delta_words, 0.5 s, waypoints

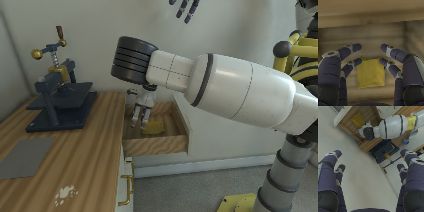R 88 -11 1030, -56 82 -9, -41 -37 -84, 202, tips 29 -117 235, 29 116 235, -29 116 235, -29 -116 235. L -138 613 973, -33 95 1, -2 -2 100, 65, tips 30 45 235, 29 -46 235, -29 -47 235, -29 46 235. Camera 1350, -1 46 89, 100 1 0

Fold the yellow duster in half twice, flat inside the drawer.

R near 1t500500500i500500500m500500500r500500500 L left 4 up 2 away 8 cw 3 close 3t500499500i500502500m500503500r500498500
